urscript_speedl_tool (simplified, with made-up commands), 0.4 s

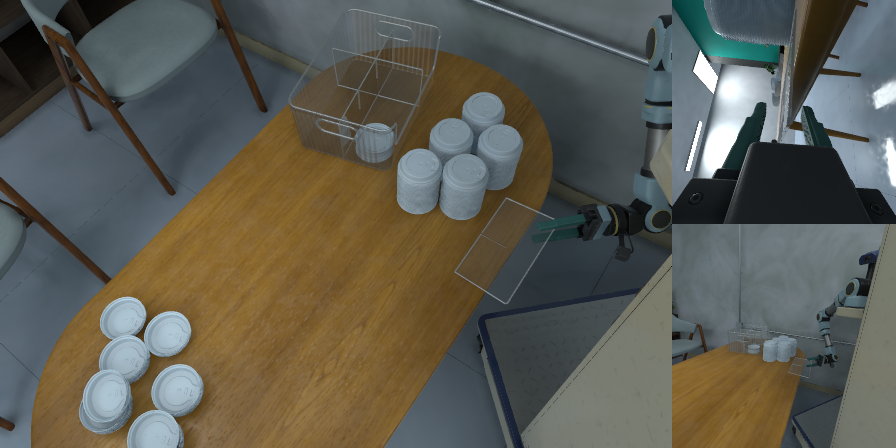R 348 1093 645, -99 0 -14, 0 100 1, 40. Camera 1096, -7 84 53, 100 9 0

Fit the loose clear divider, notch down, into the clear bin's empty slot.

speedl(in_tool([0.001, 0.000, 0.004, 0.00, 0.00, 0.00]), a=5)
rq_move(254)
